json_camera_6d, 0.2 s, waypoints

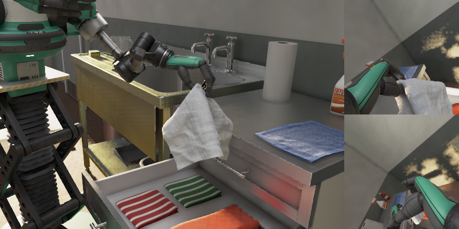R -196 -265 662, 83 -6 56, 54 40 -74, 96, tips 15 -12 123, 21 106 124, 4 106 125, -13 107 122, -28 104 102. L 89 -56 855, 45 89 12, -85 39 35, 0, tips 19 -41 124, 21 -55 123, 4 -44 115, -10 -41 109, -22 -44 101. Camera 651, 1 -94 -34
{"right": {"position": [-0.196, -0.265, 0.662], "rotation": [0.178, -0.914, -0.366, 0.536, 0.401, -0.743], "gripper": 0.096, "thumb": [0.015, -0.012, 0.123], "index": [0.021, 0.106, 0.124], "middle": [0.004, 0.106, 0.125], "ring": [-0.013, 0.107, 0.122], "little": [-0.028, 0.104, 0.102]}, "left": {"position": [0.089, -0.056, 0.855], "rotation": [-0.262, 0.259, -0.930, -0.854, 0.386, 0.348], "gripper": 0.000, "thumb": [0.019, -0.041, 0.124], "index": [0.021, -0.055, 0.123], "middle": [0.004, -0.044, 0.115], "ring": [-0.010, -0.041, 0.109], "little": [-0.022, -0.044, 0.101]}}

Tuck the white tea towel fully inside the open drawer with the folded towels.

{"right": {"position": [-0.196, -0.265, 0.662], "rotation": [0.178, -0.914, -0.365, 0.536, 0.401, -0.743], "gripper": 0.096, "thumb": [0.015, -0.012, 0.123], "index": [0.021, 0.106, 0.124], "middle": [0.004, 0.106, 0.125], "ring": [-0.013, 0.107, 0.122], "little": [-0.028, 0.104, 0.102]}, "left": {"position": [0.093, 0.000, 0.839], "rotation": [-0.264, 0.247, -0.932, -0.854, 0.390, 0.345], "gripper": 0.000, "thumb": [0.019, -0.047, 0.121], "index": [0.020, -0.044, 0.119], "middle": [0.005, -0.043, 0.115], "ring": [-0.010, -0.042, 0.110], "little": [-0.022, -0.045, 0.101]}}
